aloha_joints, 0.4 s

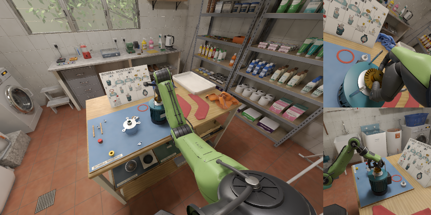R joints 49 14 87 -101 15, 658 -293 216, 0 0 -100, 92 -40 0, 17, tips 16 25 107, 17 69 108, 6 45 68, -10 41 63. Torso joints 696. Base. Head -27 41. Camera 125 -39 640, 67 -35 -65, -46 -89 0
[0.862, 0.249, 1.512, -1.761, 0.267, 0.18, 0.016, 0.025, 0.107, 0.017, 0.069, 0.108, 0.006, 0.045, 0.068, -0.010, 0.041, 0.063, 0.696, 0.000, 0.000, 0.000, -0.477, 0.710]

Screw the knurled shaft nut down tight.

[0.833, 0.263, 1.578, -1.797, 0.290, 0.18, 0.017, 0.025, 0.107, 0.017, 0.069, 0.107, 0.006, 0.044, 0.073, -0.010, 0.040, 0.065, 0.696, 0.000, 0.000, 0.000, -0.478, 0.710]
